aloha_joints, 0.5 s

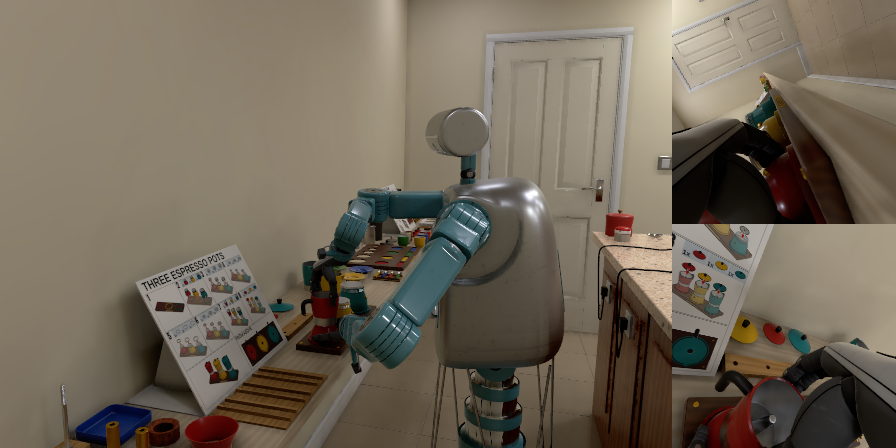R joints 100 -14 -96 85 67 -112 137, 438 81 134, 0 0 -100, 75 -66 0, 66, tips 15 6 124, 24 87 126, 6 87 125. L joints 41 57 -78 123 -54 -13 27, 433 84 40, 89 -29 -34, 27 96 -9, 65, tips 15 -7 125, 24 -88 125, 6 -85 125. Torso joints 259. Base. Camera -18 1403 551, 30 -94 -16, -95 -31 0
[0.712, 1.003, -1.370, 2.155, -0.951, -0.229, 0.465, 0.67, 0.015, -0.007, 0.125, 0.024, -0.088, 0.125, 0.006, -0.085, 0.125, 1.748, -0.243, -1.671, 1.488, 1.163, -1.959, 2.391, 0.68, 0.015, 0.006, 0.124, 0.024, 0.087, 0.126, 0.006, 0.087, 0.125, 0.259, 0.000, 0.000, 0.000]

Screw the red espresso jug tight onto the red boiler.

[0.713, 1.003, -1.373, 2.156, -0.948, -0.232, 0.464, 0.52, 0.019, -0.048, 0.116, 0.022, -0.067, 0.123, 0.005, -0.066, 0.120, 1.808, -0.142, -1.651, 1.668, 1.104, -1.854, 2.164, 0.76, 0.015, 0.002, 0.124, 0.024, 0.091, 0.126, 0.006, 0.091, 0.125, 0.259, 0.000, 0.000, 0.000]
